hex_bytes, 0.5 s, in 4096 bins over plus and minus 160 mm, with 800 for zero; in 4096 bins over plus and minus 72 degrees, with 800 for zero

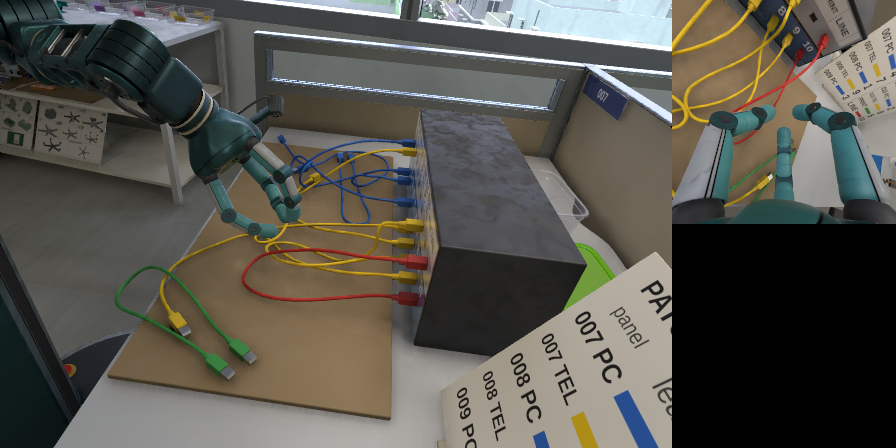R -51 309 456, 65 69 -31, -9 -34 -94, 25, tips 0 -20 152, 18 10 152, -18 10 153. Base. Camera 442, 4 57 82, 100 -7 0

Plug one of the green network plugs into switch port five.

3DCAE68B77767128DDD4E800800800800800800800800800800800800
